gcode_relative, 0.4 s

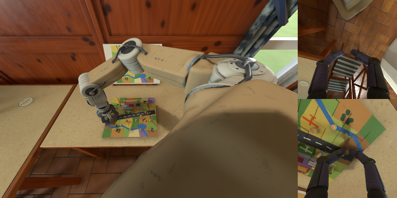R 423 -133 33, 2 0 -100, 27 96 0, 7, tips 0 -12 145, 0 11 146. L 280 374 147, 0 0 -100, -87 49 0, 18, tips 0 17 146, 0 -17 146. Base. Head -51 52. Camera 67 -56 611, 38 -48 -79, -78 -63 0

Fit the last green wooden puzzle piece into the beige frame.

T1 G91 G1 X0.0 Y0.0 Z0.0 A0.0 B0.0 C0.0 S16.1
T1 M100 (thumb) 0.0 -13.2 4.3
T1 M100 (index) 0.0 21.1 7.5
